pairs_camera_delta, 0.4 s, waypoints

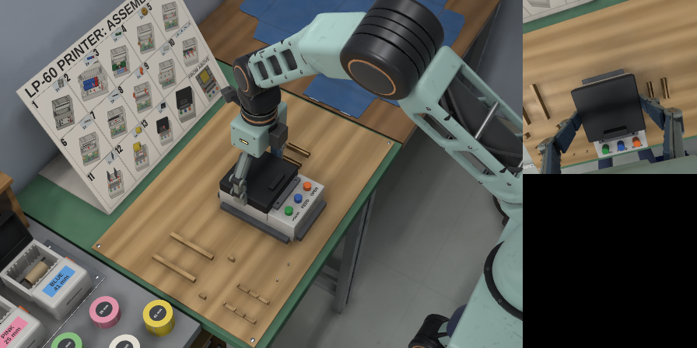R -4 5 1296, 0 61 80, 55 -66 51, 115. Base. Camera 1093, 0 -61 -79

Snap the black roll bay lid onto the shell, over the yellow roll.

position x=+0 y=+1 z=+1 rotation rx=-0.5 ry=+0.4 rz=+0.7 grip=+13 | base forward=+0 left=+0 turn_left=+0.0
